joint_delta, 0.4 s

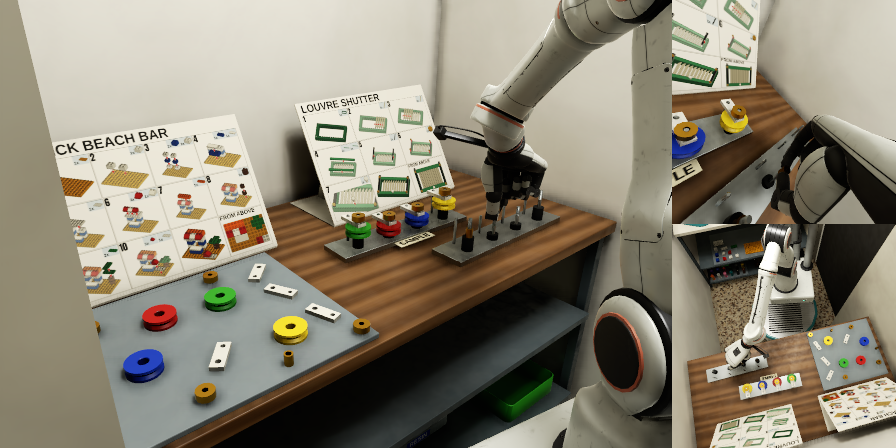R joints 22 13 113 -60 35 68, 596 -290 888, 3 -4 -100, 52 -86 5, 0, tips 24 51 154, 26 81 157, 9 63 89, -14 60 80, -31 59 73. Torso joints 427. Base. Camera -155 471 1330, 81 -41 -41, -45 -89 -1

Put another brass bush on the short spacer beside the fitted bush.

R500508504486491522500t500505498i501494497m500500500r500500499l501499501 B500500500
